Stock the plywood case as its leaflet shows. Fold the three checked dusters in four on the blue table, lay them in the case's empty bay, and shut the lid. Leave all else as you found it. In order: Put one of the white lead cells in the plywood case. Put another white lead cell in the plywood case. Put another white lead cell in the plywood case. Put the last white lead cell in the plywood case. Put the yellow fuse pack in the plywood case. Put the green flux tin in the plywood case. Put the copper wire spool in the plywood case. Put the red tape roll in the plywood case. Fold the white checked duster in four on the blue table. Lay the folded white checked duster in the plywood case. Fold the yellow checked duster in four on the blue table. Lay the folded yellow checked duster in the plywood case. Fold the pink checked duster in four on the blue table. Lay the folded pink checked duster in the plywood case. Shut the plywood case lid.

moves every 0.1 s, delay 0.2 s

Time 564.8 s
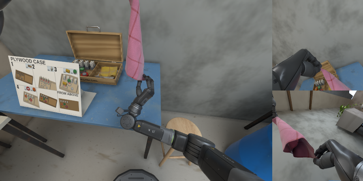C547 R509584356492469595588453492004t515537625i521555626m504556625r487554622l472558609e561614282 L499499354496585553507553415000t512458624i521451625m504451625r487453622l472451610e431505298 E500542

Rt500507499m500495499r500497500l501494500
Ri499496499m500497499
Rt501511496i498494498
Rt502519493i498489496m500496498
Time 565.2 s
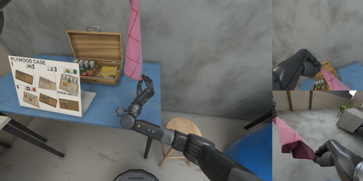C547 R509584356492469595588453492000t515539626i522552626m504551626r487548622l472551610e561614282 L499499354496585553507553415000t512458624i521451625m504451625r487453622l472451610e431505298 E500542

Rt502524490i499486494m500494497
hold
Rm501495497
hold
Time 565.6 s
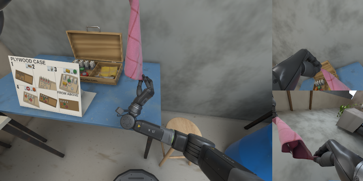C547 R509584356492469595588453492000t515541625i522551626m504549625r487548622l473549609e561614282 L499499354496585553507553415000t512458624i521451625m504451625r487453622l472451610e431505298 E500542

Ri496488495
Rt502521491
hold
hold
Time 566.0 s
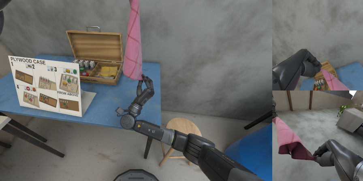C547 R509584356492469595588453492000t515542625i524551626m504550625r487548622l473549609e561614282 L499499354496585553507553415000t512458624i521451625m504451625r487453622l472451610e431505298 E500542

Ri497487495
hold
hold
hold
